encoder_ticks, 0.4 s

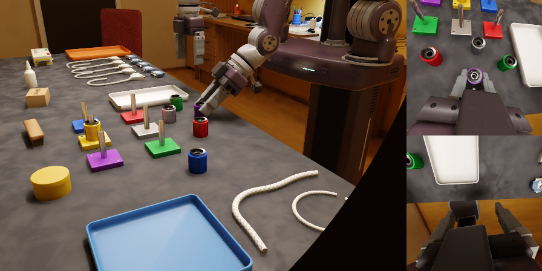R joints 1 2 33 102 0 44 -2, 395 -198 104, 0 0 -100, 0 -100 0, 94. L joints -20 15 44 103 0 -26 1, 502 32 29, 66 -23 -72, -32 -95 1, 34. Torso joints 607. Camera 980 721 328, -52 -75 -41, -82 57 0
2065,2066,2420,3209,2048,2545,2031,94,1826,2216,2550,3218,2051,1751,2056,34,607

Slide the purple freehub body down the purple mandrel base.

2065,2065,2420,3209,2048,2545,2031,94,1827,2166,2521,3243,2050,1805,2056,24,607
